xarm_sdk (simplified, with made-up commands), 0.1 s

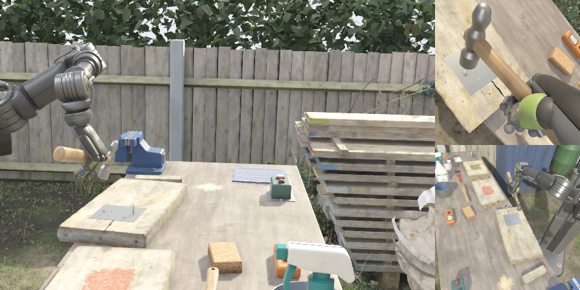R 111 -483 170, -35 30 -89, 68 -57 -46, 0, tips 17 61 106, 25 66 113, 5 41 110, -11 54 109, -27 54 98. Camera -515 -1638 537, 66 72 -22, 74 -67 3
arm.set_servo_cartesian([111.0, -483.3, 170.4, -152.8, -0.4, 49.7])
arm.set_gripper_position(0)
arm.move_thumb(17.1, 61.2, 105.6)
arm.move_index(24.7, 66.4, 113.2)
arm.move_middle(5.0, 41.1, 109.8)
arm.move_ring(-11.3, 54.3, 109.0)
arm.move_little(-27.4, 53.9, 98.1)

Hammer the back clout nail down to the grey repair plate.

arm.set_servo_cartesian([112.2, -486.3, 171.3, -154.5, -0.4, 50.5])
arm.move_thumb(23.8, 84.6, 87.0)
arm.move_index(23.1, 49.3, 109.0)
arm.move_middle(4.3, 38.4, 108.1)
arm.move_ring(-11.3, 54.6, 109.4)
arm.move_little(-27.9, 56.3, 98.5)
